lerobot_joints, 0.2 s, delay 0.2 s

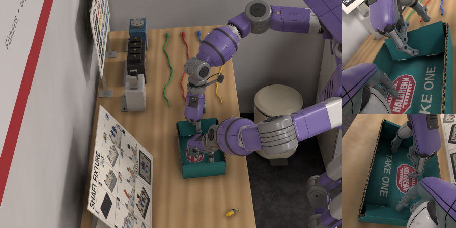R joints 117 9 -114 64 114 -56 -32, 549 17 47, -7 -33 -94, 17 93 -34, 45, tips 15 4 123, 21 85 125, 5 43 66, -10 39 62. L joints -50 135 40 102 67 -17 39, 527 169 16, 0 0 -100, -80 60 0, 45, tips 14 -6 123, 15 -89 124, 6 -43 75, -9 -40 66. Torso joints 456. Base. Camera 335 1499 1498, 15 -71 -68, -99 -16 -6
{"right_j1.pos": 117.1, "right_j2.pos": 9.2, "right_j3.pos": -114.0, "right_j4.pos": 64.4, "right_j5.pos": 114.2, "right_j6.pos": -56.1, "right_j7.pos": -32.0, "right_grip.pos": 47, "right_thumb_x.pos": 15.0, "right_thumb_y.pos": 4.4, "right_thumb_z.pos": 123.0, "right_index_x.pos": 21.4, "right_index_y.pos": 85.2, "right_index_z.pos": 125.4, "right_middle_x.pos": 5.2, "right_middle_y.pos": 42.9, "right_middle_z.pos": 65.7, "right_ring_x.pos": -10.0, "right_ring_y.pos": 38.7, "right_ring_z.pos": 62.4, "left_j1.pos": -49.9, "left_j2.pos": 135.4, "left_j3.pos": 40.0, "left_j4.pos": 102.4, "left_j5.pos": 66.5, "left_j6.pos": -16.8, "left_j7.pos": 38.9, "left_grip.pos": 47, "left_thumb_x.pos": 13.8, "left_thumb_y.pos": -5.9, "left_thumb_z.pos": 123.4, "left_index_x.pos": 15.1, "left_index_y.pos": -88.7, "left_index_z.pos": 123.9, "left_middle_x.pos": 5.8, "left_middle_y.pos": -43.4, "left_middle_z.pos": 74.7, "left_ring_x.pos": -9.5, "left_ring_y.pos": -40.4, "left_ring_z.pos": 66.1, "t1.pos": 455.7, "forward.pos": 0.0, "left.pos": 0.0, "turn_left.pos": 0.0}

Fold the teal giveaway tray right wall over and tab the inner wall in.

{"right_j1.pos": 117.5, "right_j2.pos": 9.4, "right_j3.pos": -113.3, "right_j4.pos": 62.1, "right_j5.pos": 114.6, "right_j6.pos": -58.6, "right_j7.pos": -34.1, "right_grip.pos": 33, "right_thumb_x.pos": 14.3, "right_thumb_y.pos": 3.8, "right_thumb_z.pos": 122.9, "right_index_x.pos": 21.3, "right_index_y.pos": 77.2, "right_index_z.pos": 125.0, "right_middle_x.pos": 5.1, "right_middle_y.pos": 42.9, "right_middle_z.pos": 65.6, "right_ring_x.pos": -9.9, "right_ring_y.pos": 37.8, "right_ring_z.pos": 57.2, "left_j1.pos": -52.8, "left_j2.pos": 134.9, "left_j3.pos": 41.1, "left_j4.pos": 101.2, "left_j5.pos": 63.4, "left_j6.pos": -16.2, "left_j7.pos": 40.2, "left_grip.pos": 32, "left_thumb_x.pos": 14.9, "left_thumb_y.pos": -14.1, "left_thumb_z.pos": 123.4, "left_index_x.pos": 15.9, "left_index_y.pos": -85.5, "left_index_z.pos": 124.8, "left_middle_x.pos": 5.8, "left_middle_y.pos": -43.4, "left_middle_z.pos": 74.7, "left_ring_x.pos": -9.5, "left_ring_y.pos": -40.5, "left_ring_z.pos": 66.1, "t1.pos": 454.9, "forward.pos": 0.0, "left.pos": 0.0, "turn_left.pos": 0.0}
